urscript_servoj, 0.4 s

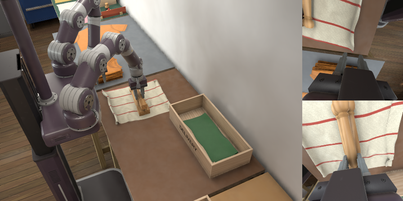R joints -44 61 17 70 -2 33 -40, 398 135 867, -1 -3 -100, 100 -7 0, 29. L joints 41 47 14 137 1 -18 -132, 226 337 891, -1 0 -100, -100 1 1, 35. Torso joints 806. Base. Camera 64 -1060 1923, 24 71 -66, 93 -37 -6
servoj([-0.7729, 1.0671, 0.2959, 1.2303, -0.0380, 0.5744, -0.6967]) # right
rq_move(176) # right
servoj([0.7187, 0.8231, 0.2421, 2.3919, 0.0168, -0.3123, -2.3110]) # left
rq_move(160) # left
set_torso([0.806])
set_base([0.000, 0.000, 0.0000])

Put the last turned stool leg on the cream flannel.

servoj([-0.7776, 1.1117, 0.2955, 1.1961, -0.0344, 0.5568, -0.6939]) # right
rq_move(202) # right
servoj([0.7199, 0.8238, 0.2420, 2.3913, 0.0151, -0.3116, -2.3106]) # left
set_base([0.000, 0.000, -0.0001])
